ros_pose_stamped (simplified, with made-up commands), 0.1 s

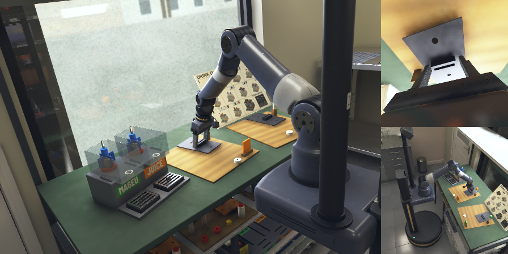R 672 -64 34, 27 6 -96, -22 97 0, 72. Base. Camera -348 718 620, 75 -55 -37, -62 -77 -13
pose: {position: {x: 0.6724, y: -0.0638, z: 0.0344}, orientation: {x: -0.112, y: 0.984, z: 0.016, w: 0.137}}
gripper: {position: 0.0717}
base: {forward: 0.0000, left: 0.0000, turn_left: 0.000}

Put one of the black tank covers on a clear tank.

pose: {position: {x: 0.6723, y: -0.0645, z: 0.0346}, orientation: {x: -0.112, y: 0.984, z: 0.016, w: 0.137}}
gripper: {position: 0.0317}
base: {forward: 0.0000, left: 0.0001, turn_left: 0.000}
